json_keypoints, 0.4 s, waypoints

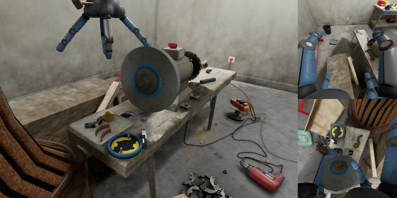R 200 -370 349, 1 0 -100, 87 50 1, 47, tips 0 -33 179, 146 0 158, 0 33 179, -146 0 158. L 641 195 725, 66 -56 -50, -13 -74 66, 195, tips 0 110 179, 110 0 179, 0 -110 179, -110 0 179. Base. Camera -394 -630 470, 89 16 -43, 19 -98 2
{"right": {"points": [199.4, -370.8, 468.8, 170.9, -387.1, 348.5, 229.3, -353.8, 349.0], "thumb": [0.0, -33.4, 179.0], "index": [145.5, -0.1, 157.9], "middle": [0.0, 33.4, 179.1], "ring": [-145.5, 0.0, 157.8]}, "left": {"points": [561.6, 262.4, 785.0, 627.1, 115.5, 796.6, 655.2, 274.7, 654.3], "thumb": [0.0, 109.7, 178.9], "index": [109.8, 0.0, 178.8], "middle": [0.0, -109.8, 178.8], "ring": [-109.8, 0.0, 178.8]}, "base": [0.0, 0.0, 0.000]}

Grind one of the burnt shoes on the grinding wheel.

{"right": {"points": [175.5, -410.9, 418.6, 143.6, -405.9, 298.5, 208.2, -415.9, 298.7], "thumb": [0.0, -33.2, 179.1], "index": [145.6, -0.1, 157.8], "middle": [0.0, 32.3, 179.0], "ring": [-145.9, 0.0, 157.5]}, "left": {"points": [562.0, 261.9, 784.7, 627.5, 115.0, 796.4, 655.7, 274.2, 654.1]}, "base": [0.2, 0.0, 0.001]}
